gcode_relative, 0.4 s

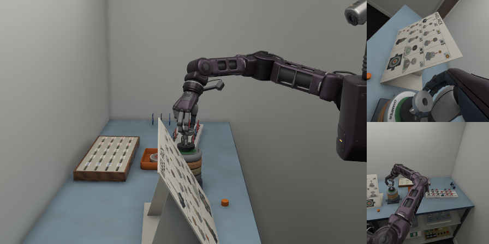R 570 -26 1098, 0 0 -100, 32 95 0, 33, tips 13 16 104, 20 61 106, 5 62 106, -8 36 47, -18 35 43. Base. Camera 385 1322 1492, 14 -95 -26, -99 -15 2

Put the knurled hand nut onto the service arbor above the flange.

G91 G1 X2.5 Y-1.1 Z-0.4 A0.0 B-0.4 C2.2 S18.5
